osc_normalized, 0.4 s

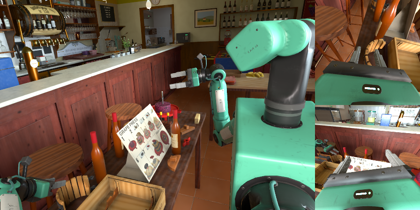R 435 -426 436, 97 21 -15, 23 -95 21, 110. L 779 43 135, 5 -85 -53, -100 -6 0, 43. Base. Camera 161 478 665, 35 -87 -35, -93 -35 -6

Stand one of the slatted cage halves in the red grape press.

[0.002, -0.002, -0.001, 0.000, 0.000, 0.000, -1.00, 0.001, -0.125, -0.205, 0.000, 0.000, 0.000, 0.23, 0.000, 0.000, 0.000]
